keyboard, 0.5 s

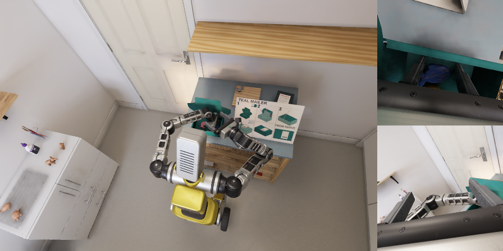R -33 1048 593, -69 7 72, 70 31 64, 110. L -21 1484 768, 34 94 -9, -28 0 -96, 58. Base. Camera 1506, -15 87 47, 99 17 0

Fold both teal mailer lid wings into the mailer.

R> d23 f10 w25 k4 q6 l4 x7 L> a3 r31 w1
